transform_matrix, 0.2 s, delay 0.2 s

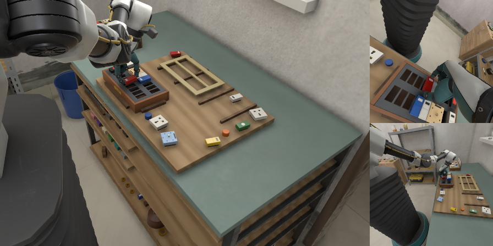R 491 -350 100, -3 -16 -99, -33 93 -14, 25, tips 14 18 124, 15 72 125, 7 45 63, -10 43 56, -22 42 51. Base. Camera -459 -249 743, 70 -24 -67, -28 -96 4
matrix: -0.943 -0.333 -0.028 0.491 -0.325 0.932 -0.162 -0.350 0.080 -0.143 -0.986 0.100; gripper: 0.025; thumb: 0.014 0.018 0.124; index: 0.015 0.072 0.125; middle: 0.007 0.045 0.063; ring: -0.010 0.043 0.056; little: -0.022 0.042 0.051
base: 0.000 0.000 0.000

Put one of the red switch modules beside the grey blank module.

matrix: -0.942 -0.333 -0.028 0.491 -0.325 0.932 -0.162 -0.350 0.080 -0.143 -0.986 0.093; gripper: 0.010; thumb: 0.015 0.039 0.120; index: 0.017 0.052 0.120; middle: 0.007 0.044 0.063
